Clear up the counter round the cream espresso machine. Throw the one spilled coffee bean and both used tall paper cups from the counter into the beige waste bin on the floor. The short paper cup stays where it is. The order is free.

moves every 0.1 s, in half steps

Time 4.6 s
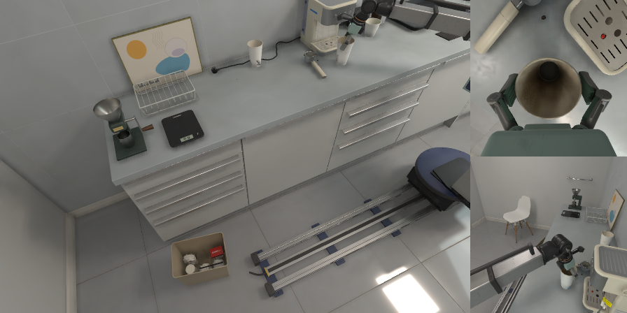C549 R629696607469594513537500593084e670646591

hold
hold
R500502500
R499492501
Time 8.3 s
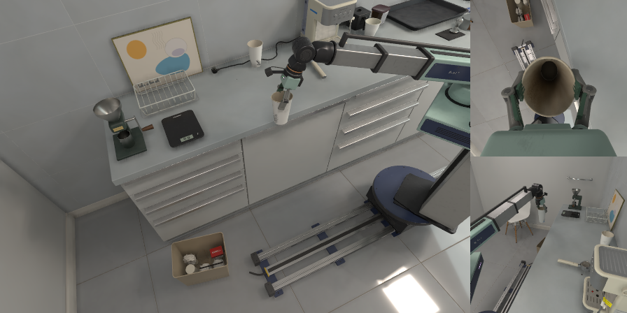C549 R524677467466594497490500599068e571630476

B535569553
B537569554
B539567554
B542565554
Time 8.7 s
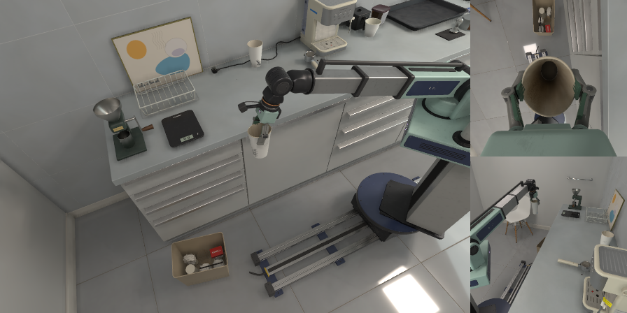C549 R499677420467594492474500597068e544630437

B545562553
B546559551
R500500500 B546556550
B546553549
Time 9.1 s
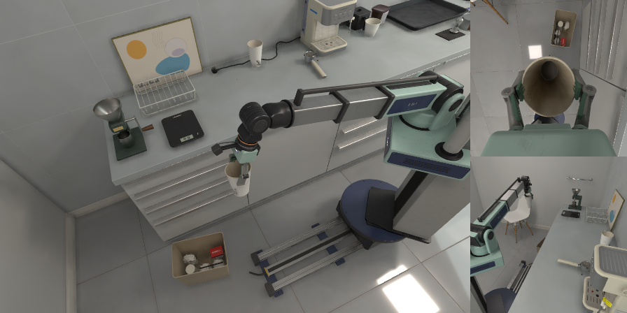C549 R480677378469594487460500592068e522630400

B547549548
B547544546
B545540544
B543537542
